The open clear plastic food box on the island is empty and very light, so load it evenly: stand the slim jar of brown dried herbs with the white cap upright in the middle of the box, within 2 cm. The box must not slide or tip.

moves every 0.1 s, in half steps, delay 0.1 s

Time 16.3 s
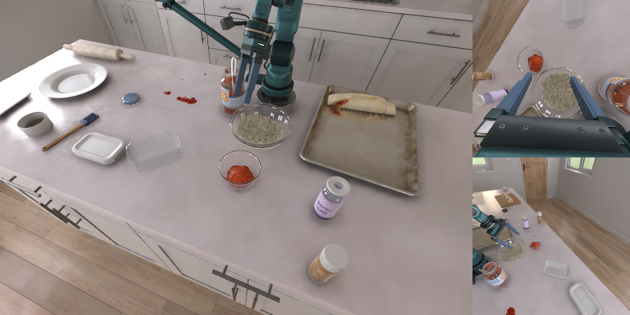C550 R501595380475588460472533590080

hold
R504498492499502496500
R510494480496506493500
R518490460491512486500
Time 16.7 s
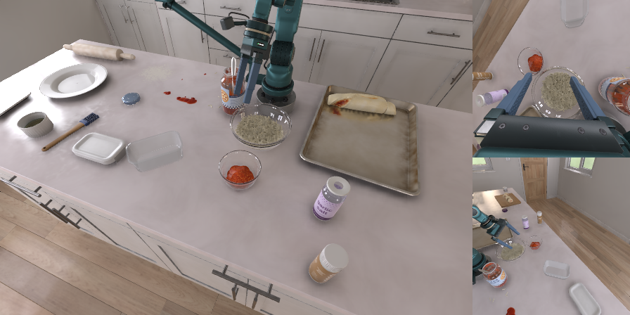C550 R501595379476588460473534590080

R526488445487518479500
R531484430485522474500
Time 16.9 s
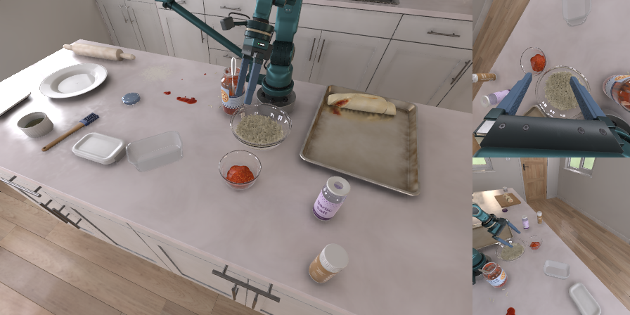C550 R502594377477588459476536590080

R537482422482526470500
R541480414481526468500
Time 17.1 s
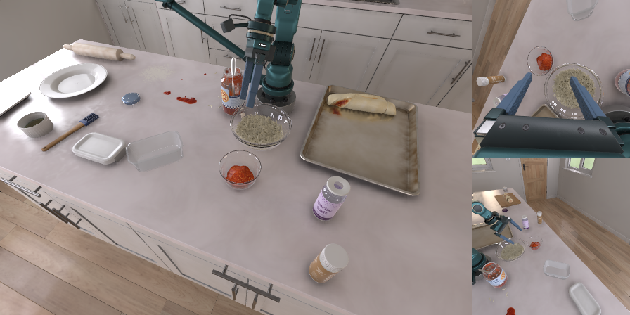C550 R505593369482588456487543589080

R542480412480528467500
R544480411482528466500
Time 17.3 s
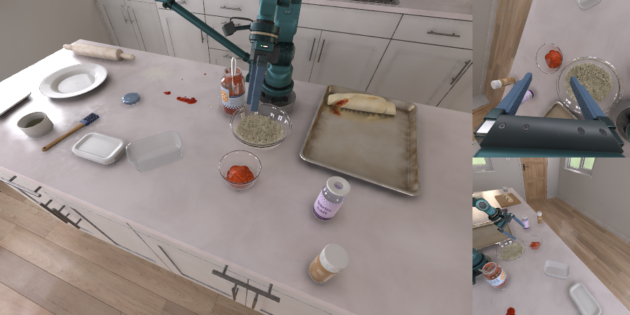C550 R509591362487587452499548587080

R542480412482528466500
R544482411482526466500
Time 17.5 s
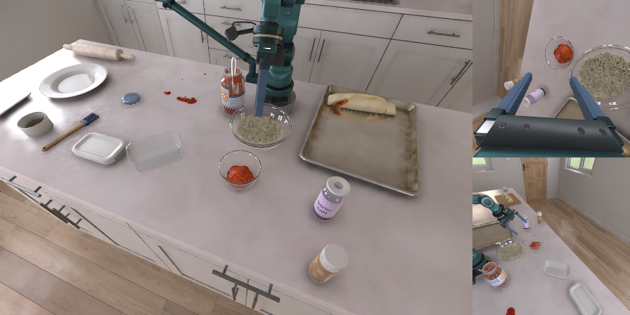C550 R513589354491585449512552584080

R543484409482526466500
R543488409482528466500
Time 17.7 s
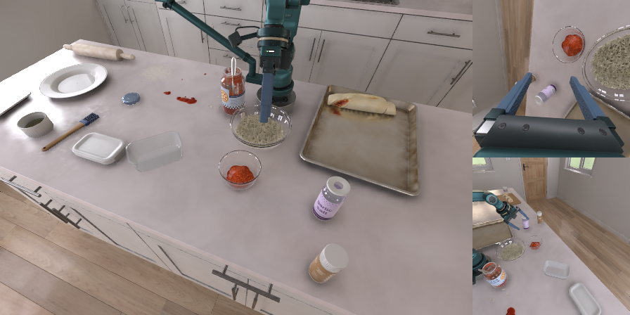C550 R515588348494584446521554581080

R543490409484528465500
R543492409484528465500
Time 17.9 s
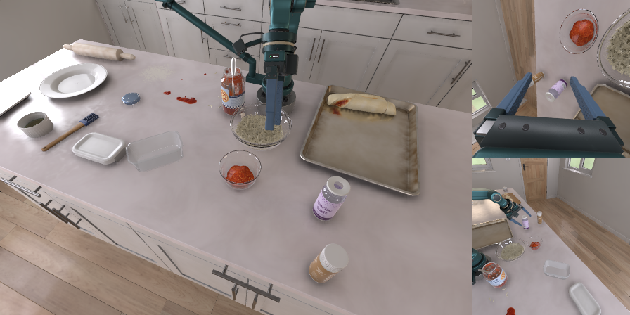C550 R519587340498582442533555577080

R543494409486528465500
R543496409486526465500
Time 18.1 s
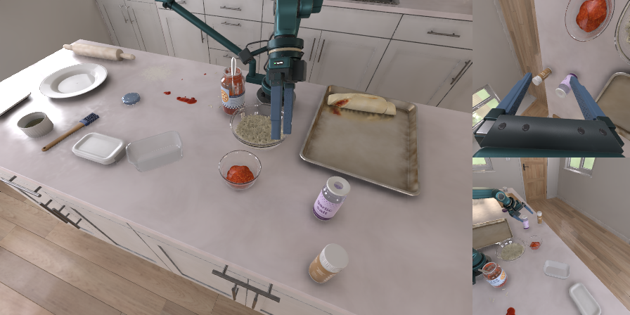C550 R524586330502578438548554569080

R541496408486526465500
R539494409484526465500
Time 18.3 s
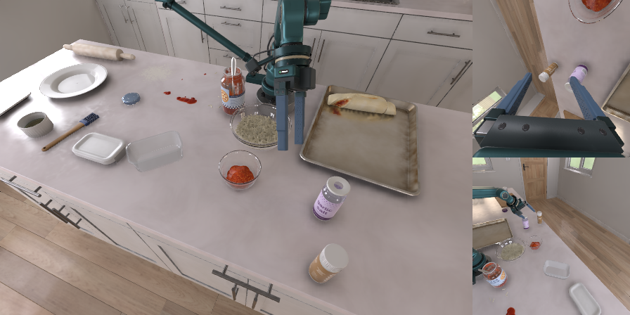C550 R528586322505576435559551563080

R539492409484526465500
R538490411483526463500
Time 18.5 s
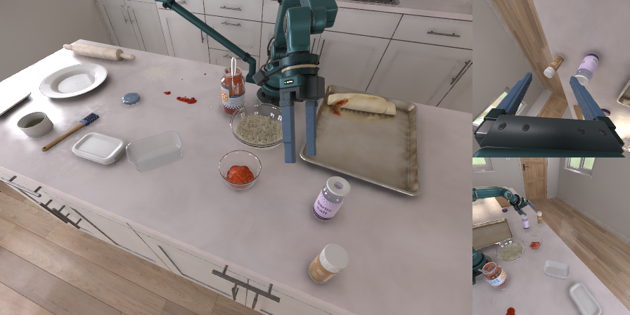C550 R531585314507572431569546556080

R536490412483526463500
R534494414483524463500
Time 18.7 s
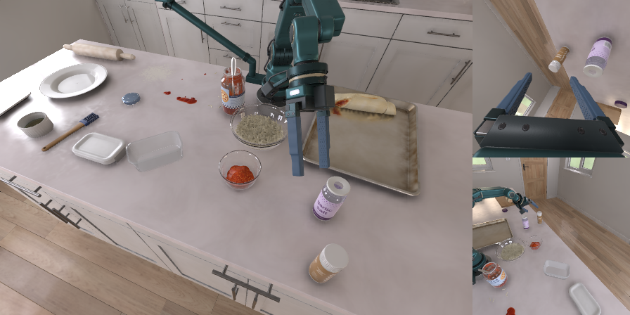C550 R535585307509568427578541548080

R532498415483524463500
R529508418483524463500
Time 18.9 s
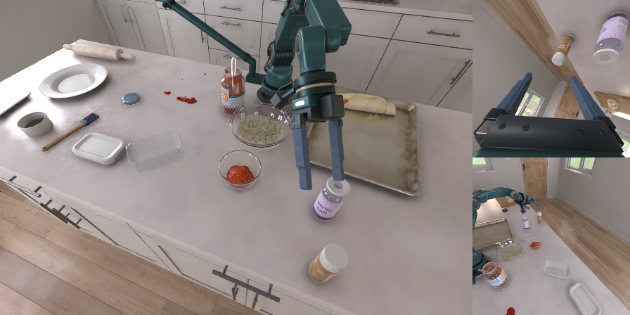C550 R538584299511564424585534540080

R527520419485524463500
R523542425490522465500
